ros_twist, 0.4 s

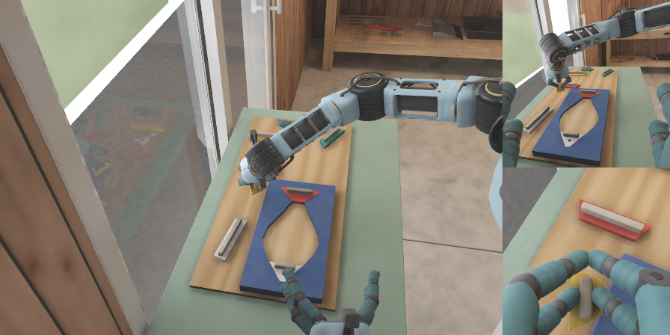R 576 -392 97, 9 -64 -77, -99 -13 -1, 0, tips 19 -4 131, 19 8 131, -19 12 131, -19 -12 131. L 489 84 276, -9 -99 -7, -99 9 -8, 112, tips 19 66 131, 19 -66 131, -19 -66 131, -19 66 131. Base. Camera 612 470 866, -3 -76 -65, -100 8 -5

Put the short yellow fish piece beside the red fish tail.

right_twist: {linear: {x: -0.092, y: 0.063, z: 0.003}, angular: {x: 0.00, y: 0.02, z: 1.13}}
right_gripper: {position: 0.000}
right_thumb: {thumb_x: 0.000, thumb_y: -0.002, thumb_z: -0.002}
right_index: {index_x: 0.000, index_y: 0.000, index_z: 0.000}
right_middle: {middle_x: 0.000, middle_y: 0.000, middle_z: 0.000}
right_ring: {ring_x: 0.000, ring_y: 0.000, ring_z: 0.000}
left_twist: {linear: {x: 0.000, y: 0.000, z: 0.000}, angular: {x: 0.00, y: 0.00, z: 0.00}}
left_gripper: {position: 0.112}
left_thumb: {thumb_x: 0.000, thumb_y: 0.000, thumb_z: 0.000}
left_index: {index_x: 0.000, index_y: 0.000, index_z: 0.000}
left_middle: {middle_x: 0.000, middle_y: 0.000, middle_z: 0.000}
left_ring: {ring_x: 0.000, ring_y: 0.000, ring_z: 0.000}
cmd_vel: {linear: {x: 0.000, y: 0.000}, angular: {z: 0.000}}
